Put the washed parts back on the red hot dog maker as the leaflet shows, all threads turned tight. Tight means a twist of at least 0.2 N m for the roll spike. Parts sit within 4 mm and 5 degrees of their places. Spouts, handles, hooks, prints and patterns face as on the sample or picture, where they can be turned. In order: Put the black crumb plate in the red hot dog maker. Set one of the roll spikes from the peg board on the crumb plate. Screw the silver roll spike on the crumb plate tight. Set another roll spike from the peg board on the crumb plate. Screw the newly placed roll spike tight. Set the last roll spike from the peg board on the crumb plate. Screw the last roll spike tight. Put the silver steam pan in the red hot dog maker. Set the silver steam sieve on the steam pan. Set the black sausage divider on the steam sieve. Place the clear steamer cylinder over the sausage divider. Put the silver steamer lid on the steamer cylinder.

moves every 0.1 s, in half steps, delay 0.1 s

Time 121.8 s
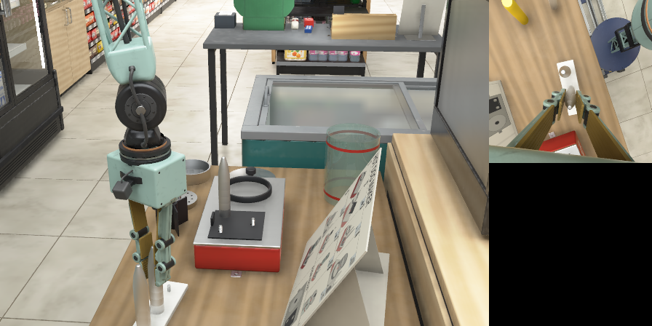C524 R454662495500600500417500556026e426463492

R510444515500494500500
R524442528500488500500
R537456542500476500500
R542474549500466500500
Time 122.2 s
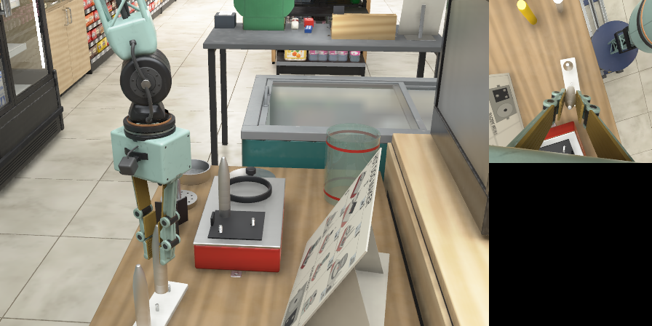C524 R457651499499600499414500551026e417457493

R542486549500462500500
R538488545501462498500
R536490544504462497500
R534490543503462499500
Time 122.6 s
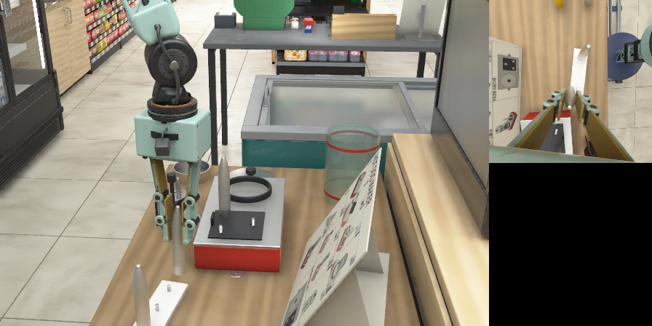C524 R466648509499600498403500525026e416457500

R535488541503460499500
R537488542503460499500
R535490541503460499500
R536490544501462498500
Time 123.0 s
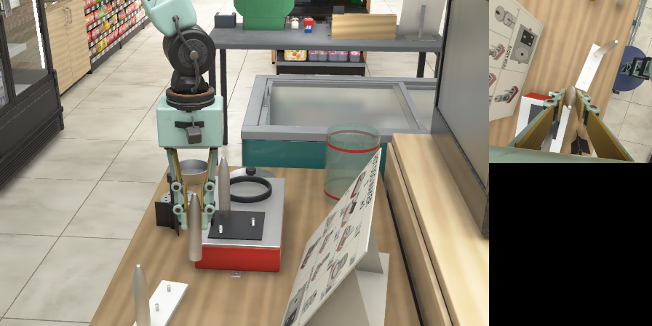C524 R474646518499600499400499496026e417458504

R535488541501462498500
R534488543501462498500
R534488543503460499500
R537488542503460499500
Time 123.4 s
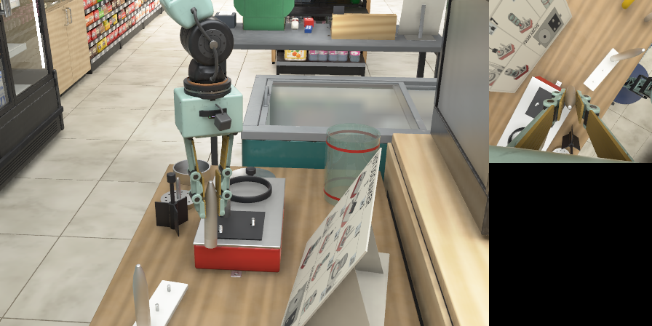C524 R481643527499600498406499467026e419460509

R535488541503462499500
R534490543503462499500
R535490541501460498500
R537488542501460498500
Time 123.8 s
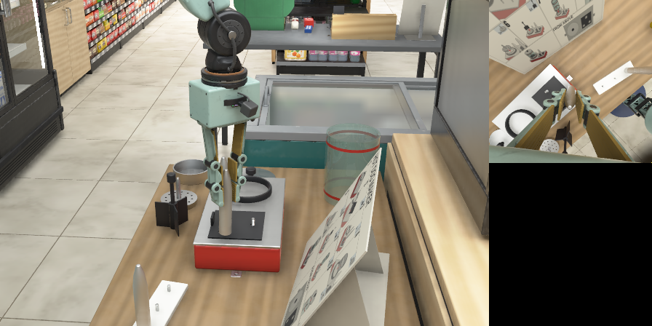C524 R488641536499600499419499441026e421463513

R539488546501462498500
R540488548503464499500
R543488552503470499500
R543490552504478497500
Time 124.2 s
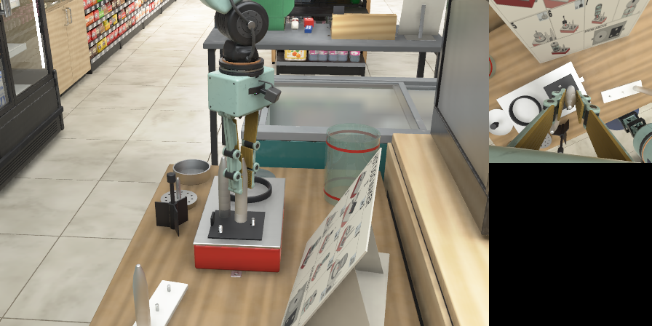C524 R497639546499600499439498421026e423466518

R530504538502488496500
R514518516
R504514505
hold
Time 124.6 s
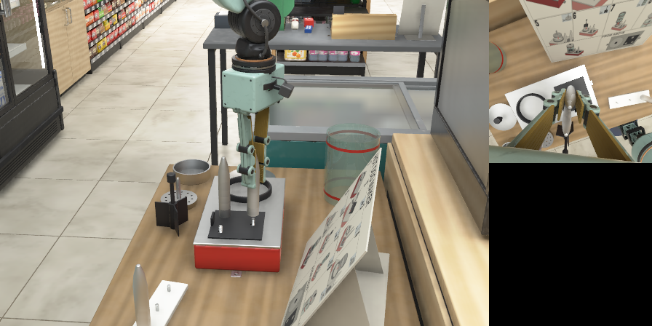C524 R502640553500600499445499416026e426470523

hold
R498508499
R498516499
R500522500502500501500
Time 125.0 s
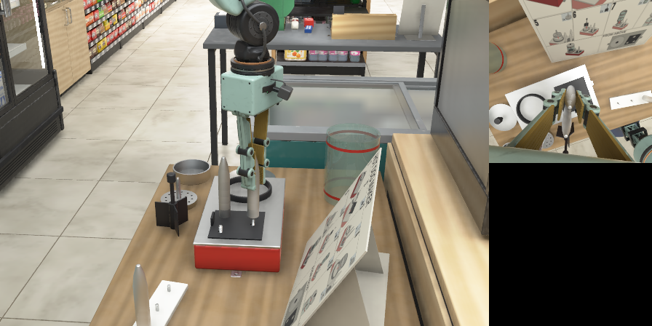C524 R502642552500600500445500417026e427470523

R500520500
R501518498
R500514500
R500508500
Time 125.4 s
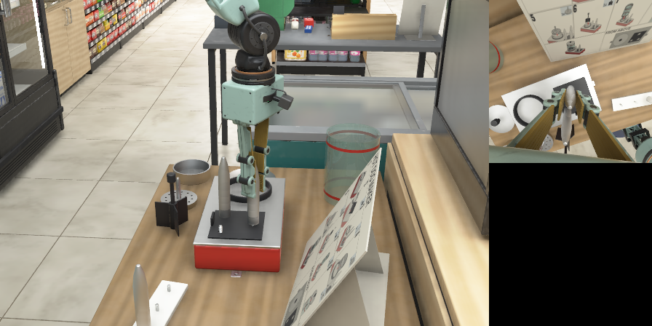C524 R502646552500600501445500417026e429473523

R500504500
hold
hold
R500504500500534500500
R500504500500568500500
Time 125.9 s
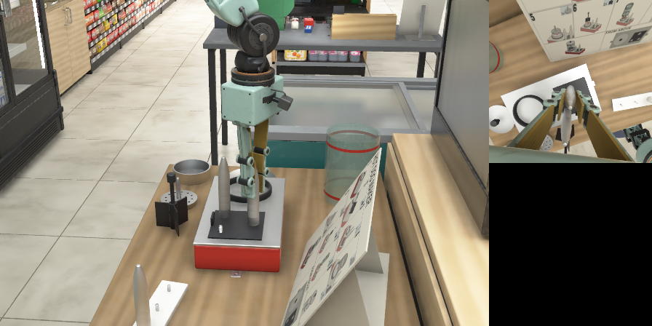C524 R502646552500600500445500417026e430473523

R500504500500584500500
R500504500500584500500
R500504500500584500500
R500504500500584500500
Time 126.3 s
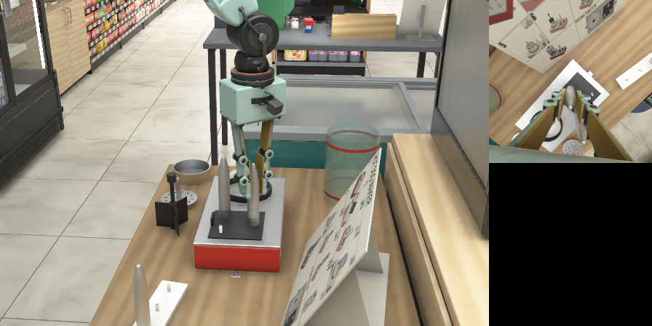C524 R502646552500600500409500458026e429473523

R500504500500584500500
R500504500502586501500
R500504500502584501500
R500504500500584500500
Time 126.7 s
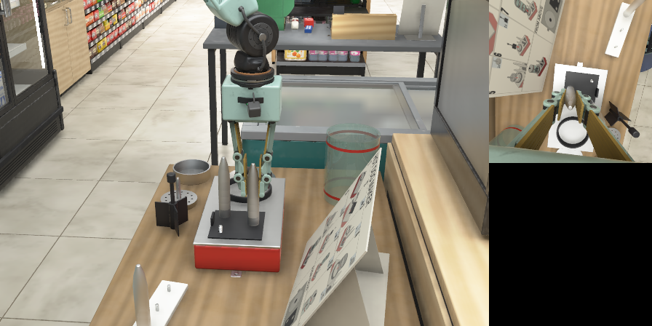C524 R502646552500600500401500510026e429473524

R500504500500584500500
R500504500500586500500
R500504500502584501500
R500504500502584501500
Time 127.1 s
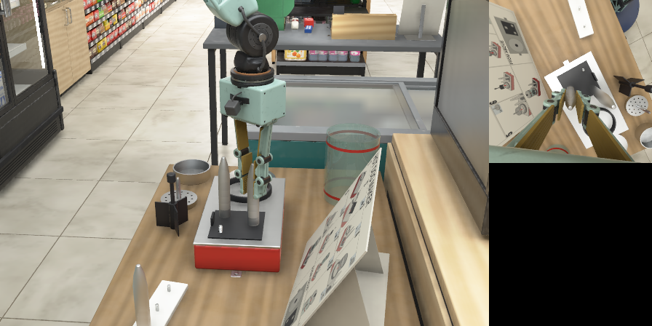C524 R502646552501600500425500566026e429473524

R500504500502584501500
R500504500500584500500
R500504500500584500500
R500504500502584501500
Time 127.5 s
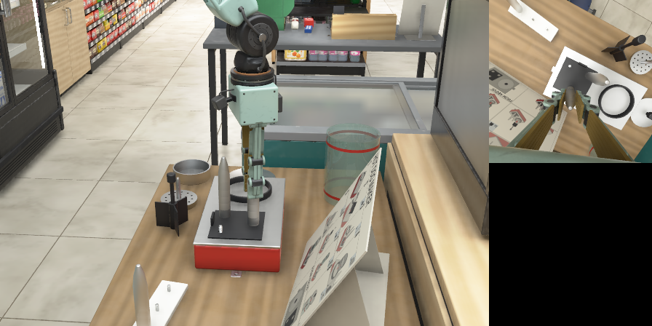C524 R502646552501600500485500599026e429473524

R500502500502584501500
R500502500500586500500
R500502500500586500500
R500502500502584501500
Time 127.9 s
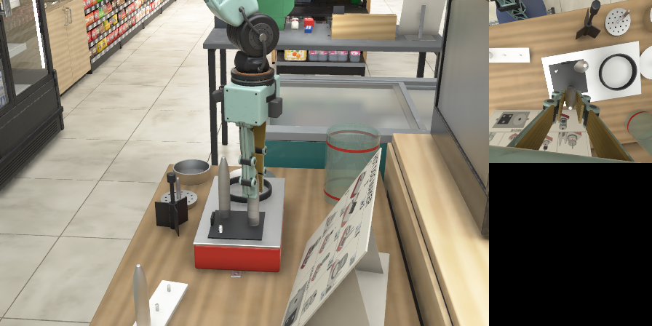C524 R502646552500600500546500589026e429473524

R501502498502582501500
R500502500500582500500
R500502500500584500500
R500502500500584500500
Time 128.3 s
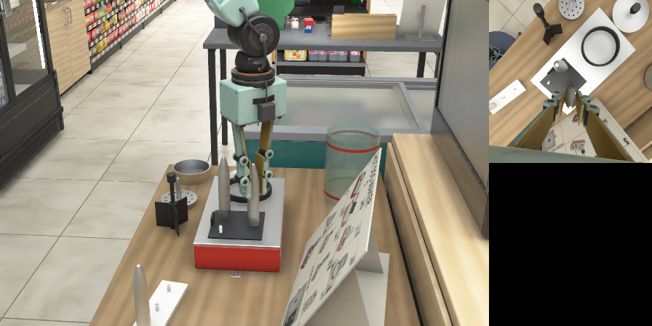C524 R502646552500600500585500553026e430473524

R500502500500582500500
R500502500500582500500
R500502500500584500500
R500502500500584500500
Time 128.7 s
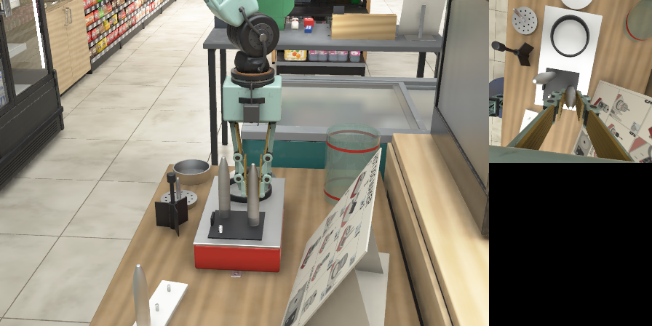C524 R502646552500600500599500486026e430473524

R500502500500582500500
R501502498500582500500
R500502500500564500500
R500502500500532500500
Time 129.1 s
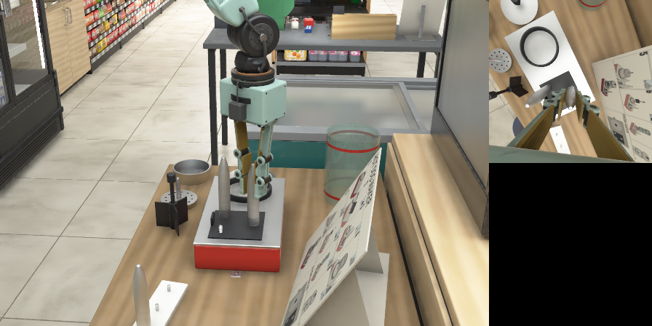C524 R502646552500600500572500431026e430473524

hold
hold
R500500500500500500500
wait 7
R500498500500500500510
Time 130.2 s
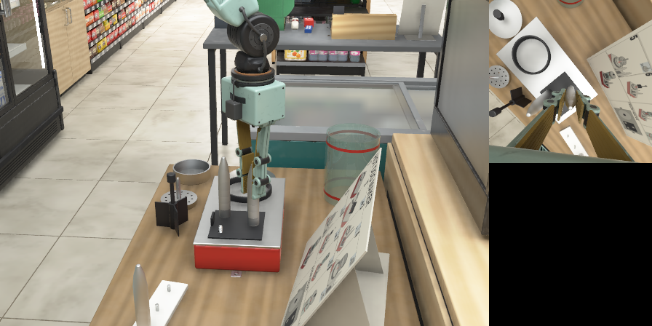C524 R502646552500600500562500421026e430473524

R500500500500500500509
hold
hold
hold
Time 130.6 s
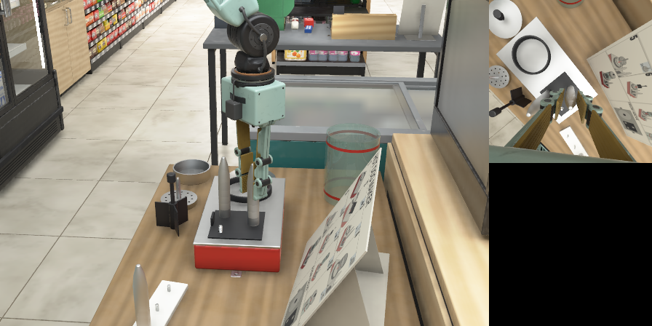C524 R502646552500600500562500421035e430473524

R500500500500482500500
R500502500500452500500
R500502500500432500500
R501502498500426500500
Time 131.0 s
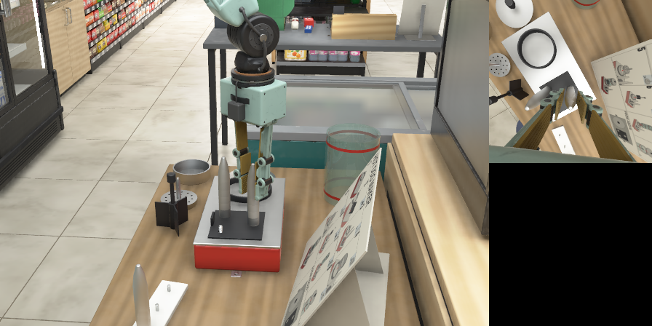C524 R502647552500600500578500437035e430473524

R501502498500420500500
R500500500500418500500
R500500500500418500500
R500500500500418500500
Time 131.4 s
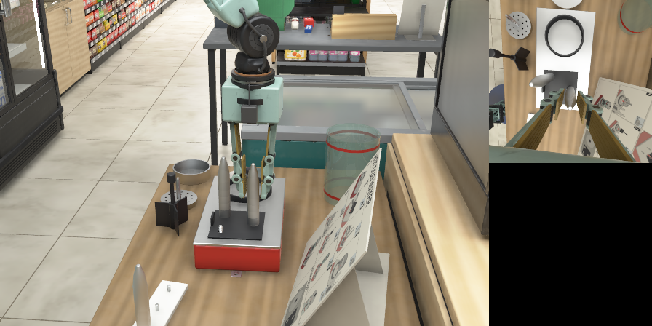C524 R502647552500600500599500484035e430473524

R500500500500416500500
R500500500500416500500
R500500500500418500500
R500500500500418500500
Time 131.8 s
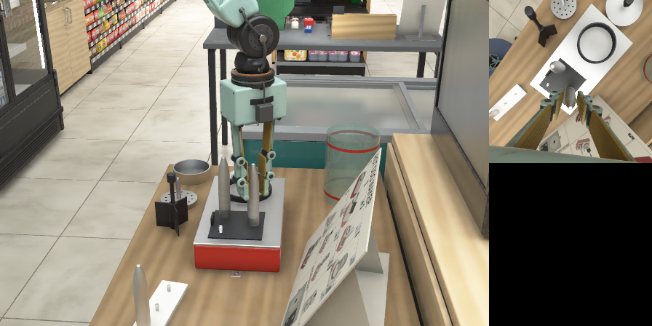C524 R502647552500600500590500545035e430473524

R500500500500418500500
R500500500500416500500
R500500500500416500500
R500500500500418500500
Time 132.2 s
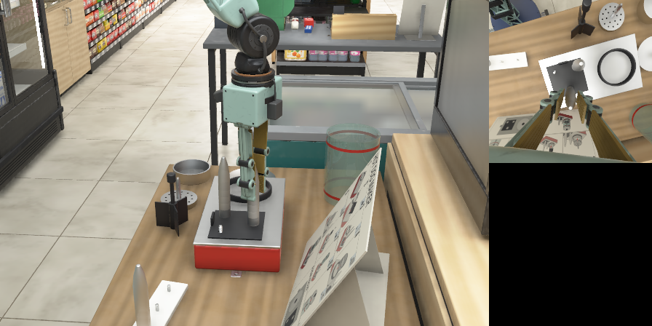C524 R502647552500600500540500592035e430473524

R500500500500418500500
R500500500500418500500
R500500500500418500500
R500500500500416500500
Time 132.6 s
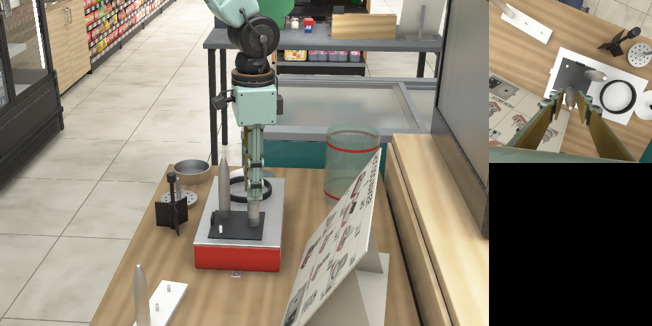C524 R502647552500600500480500598035e430473523

R500500500500416500500
R500500500500418500500
R500500500501418498500
R500500500501418498500
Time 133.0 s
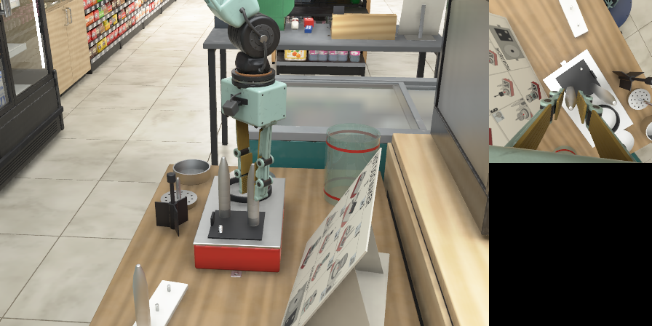C524 R502647552500600500427500568035e430473523

R498500499498416499500
R500500500498418499500
R500500500500418500500
R500500500500418500500
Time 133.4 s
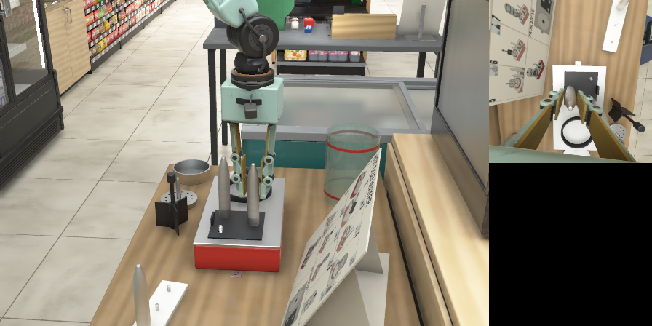C524 R502647552500600500401500513035e430473524

R500500500500418500500
R500500500500416500500
R501500498500416500500
R500500500500418500500
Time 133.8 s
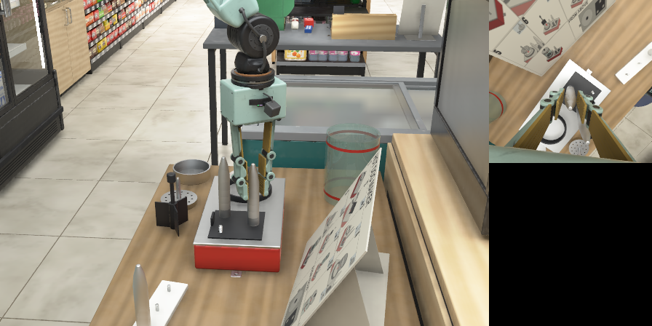C524 R502647552500600500412500453035e430473523

R500500500500418500500
R500500500500418500500
R500500500500418500500
R500500500500416500500
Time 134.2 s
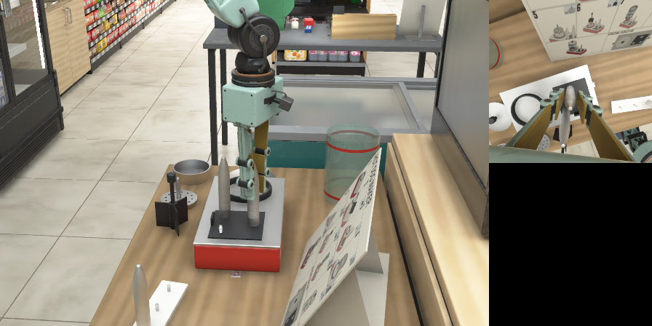C524 R502647552500600500455500411035e430473523

R500500500501418498500
R500500500501446498500
R500500500500478500500
hold
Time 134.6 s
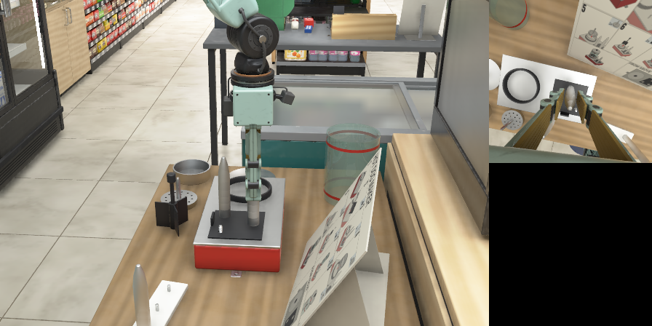C524 R502647552500600501502501400035e430473523

R500500500500502500465
R500500500500502500500
R500500500
hold
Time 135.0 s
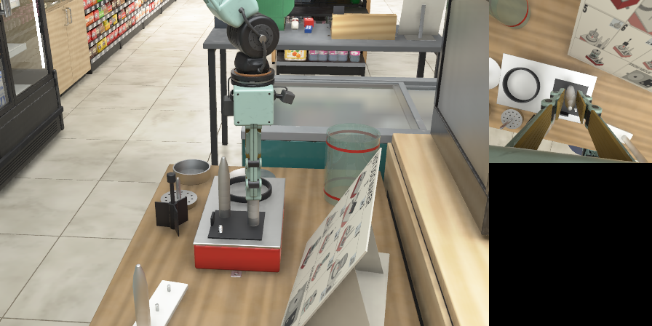C524 R502647552500600501502500400032e430473523

hold
hold
R500500500500502500500
R500500500500528500500
R500500500500560500500
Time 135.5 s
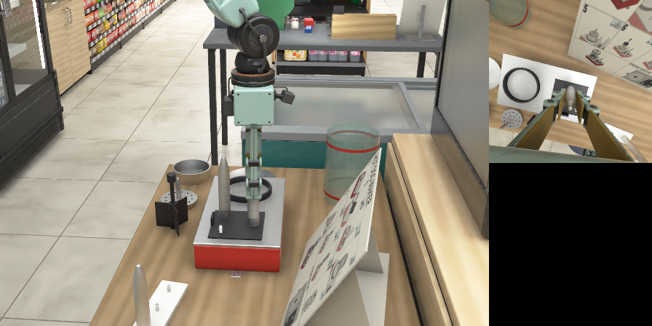C524 R502647552500600501502501400026e430473523

R500500500500578500500
R500500500500582500500
R500500500500584500500
R500500500500584500500
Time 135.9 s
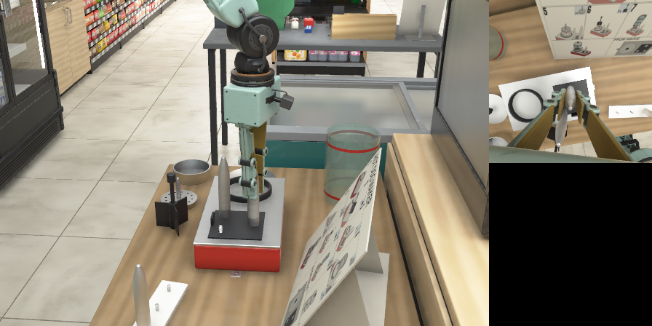C524 R502647552500600500452500412026e430473523

R500500500500582500500
R500500500500582500500
R500500500502582501500
R500500500502582501500
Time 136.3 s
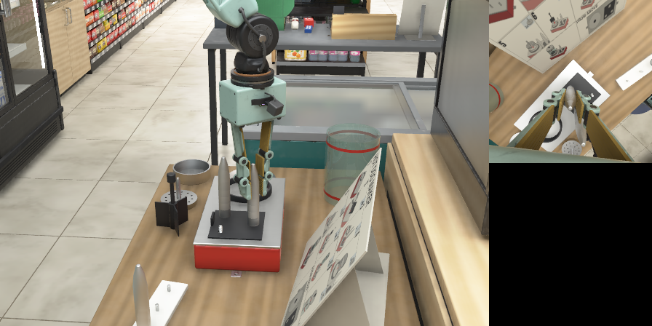C524 R502647552501600500410500457026e430473524

R500500500502584501500
R500500500500584500500
R500500500500582500500
R502500501500582500500
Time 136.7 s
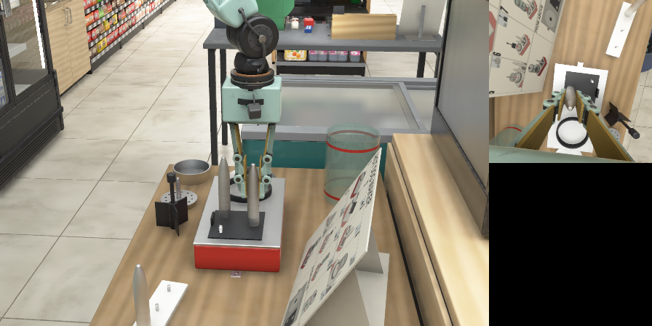C524 R502647552500600500402500517026e430473524

R502500501500582500500
R502500501500584500500
R502500501502584501500
R502500501502582501500
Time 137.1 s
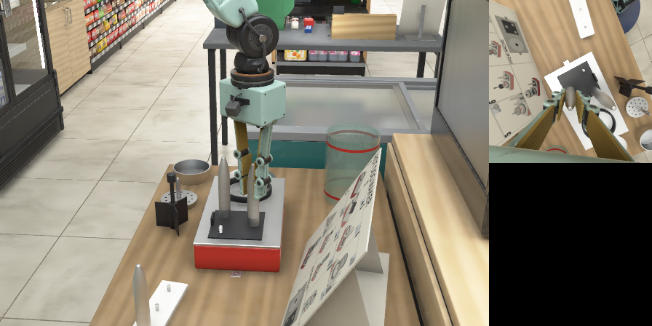C524 R502647552500600500430500571026e430473524

R502500501502582501500
R502500501500582500500
R503500499500582500500
R503500499501584498500
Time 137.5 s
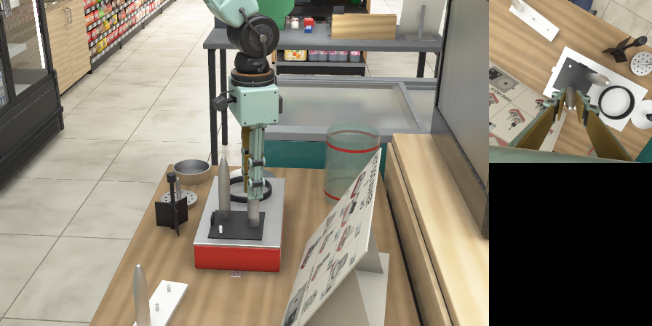C524 R502647552500600500483500599026e430473524

R503500499501584498500
R503500499501582498500
R503500499502582501500
R503500499502582501500
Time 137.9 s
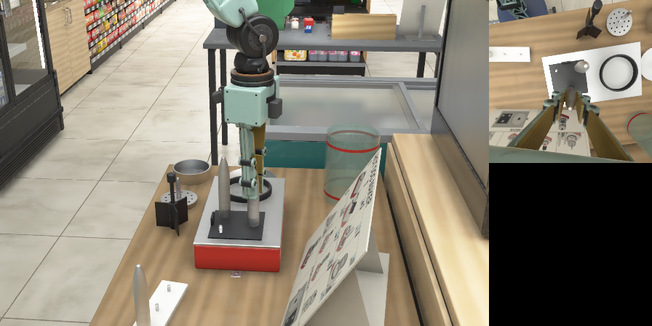C524 R502647553500600500544500590026e430473524

R501500498501582498500
R501500498499584497500
R501500498500584500500
R501500498502582501500
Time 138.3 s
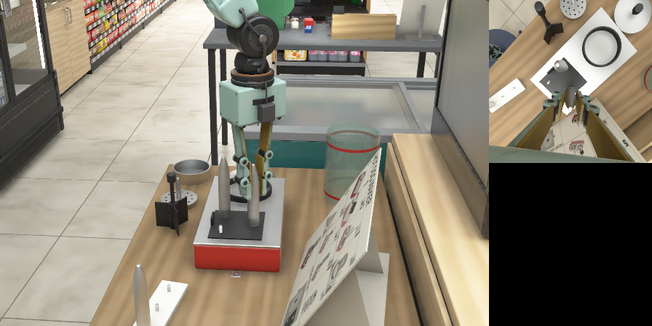C524 R502647553500600500588500548026e430473524

R501500498500582500500
R501500498498582499500
R501500498500582500500
R501500498500582500500
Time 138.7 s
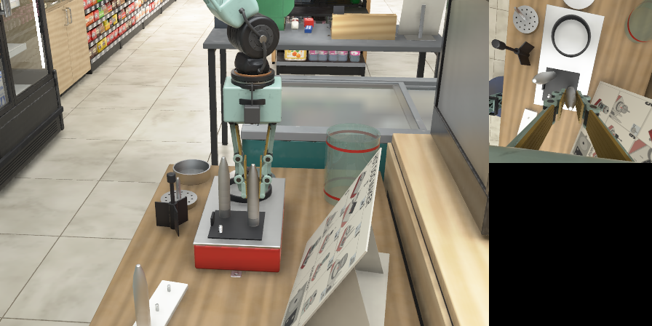C524 R502647553500600500599500488026e430473524

R501500498500584500500
R501500498500584500500
R501500498500568500500
R500500500500534500500
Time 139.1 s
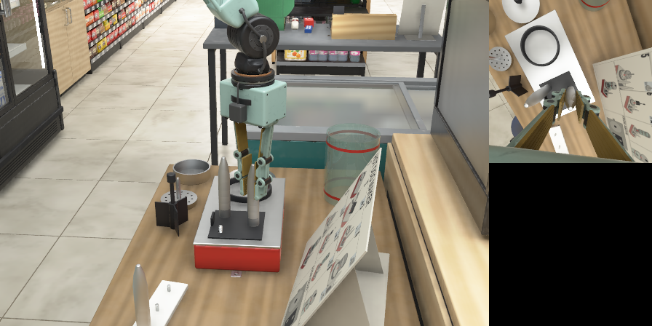C524 R502647553500600500574500433026e430473524

R501500498500510500500
hold
hold
R500500500
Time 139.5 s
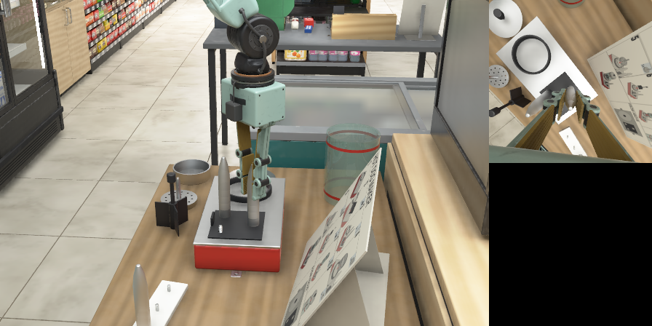C524 R502647553500600500562500422026e430473524

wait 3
R500500500500500500510
R500500500500500500509
hold
hold
R500500500500490500500
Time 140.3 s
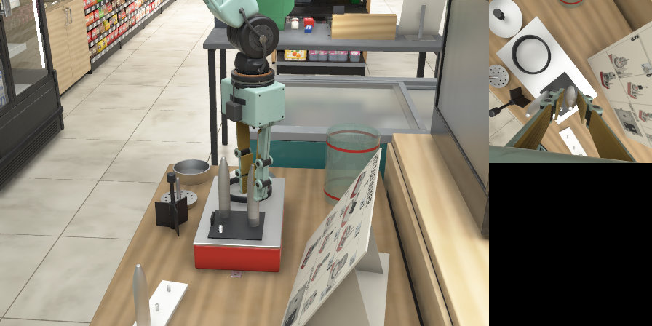C524 R502647552500600500562500422035e430473524

R500500500500460500500
R500500500500434500500
R501500498500424500500
R501500498500420500500
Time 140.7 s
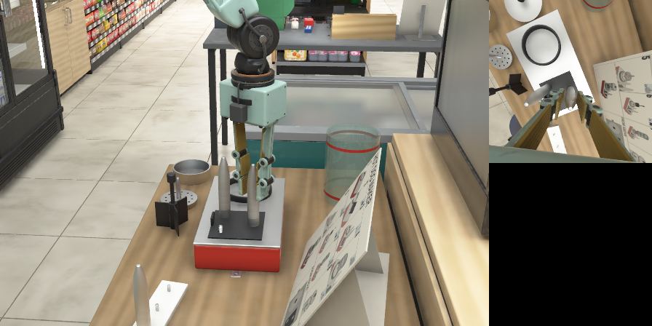C524 R502647553500600500585500447035e430473524

R500500500500418500500
R500500500500416500500
R500500500500416500500
R500500500500418500500
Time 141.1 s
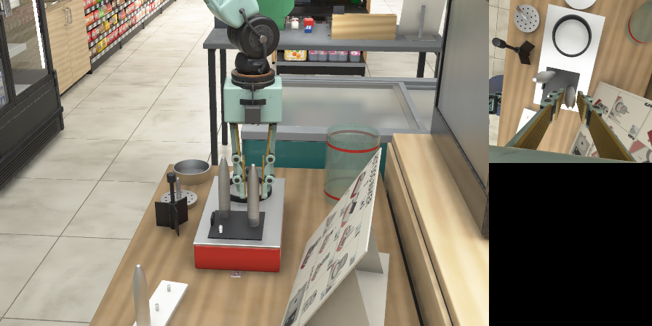C524 R502647552500600500600500498035e430473524

R500500500500418500500
R500500500500418500500
R500500500500416500500
R498500499500416500500
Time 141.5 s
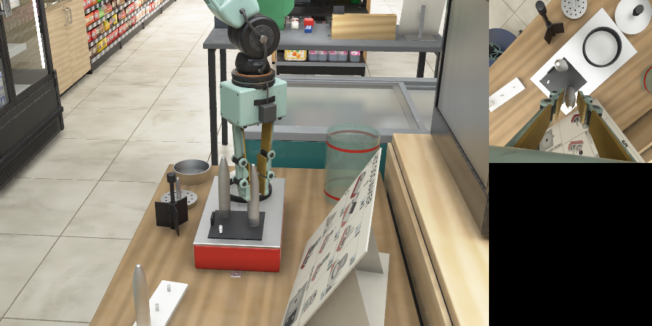C524 R502647552500600500583500556035e430473523

R500500500498418499500
R500500500500418500500
R500500500500418500500
R500500500500416500500
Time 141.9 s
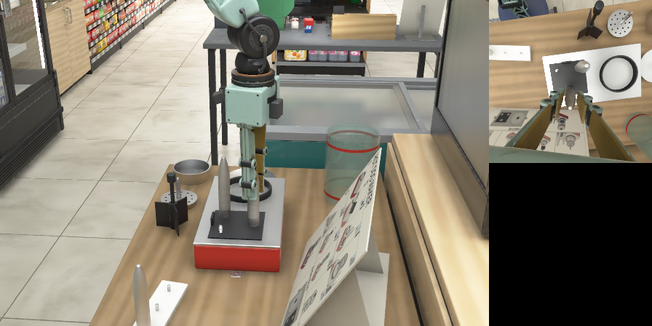C524 R502647552500600500528500596035e430473524

R499500502500416500500
R500500500500418500500
R501500498500418500500
R500500500501418498500
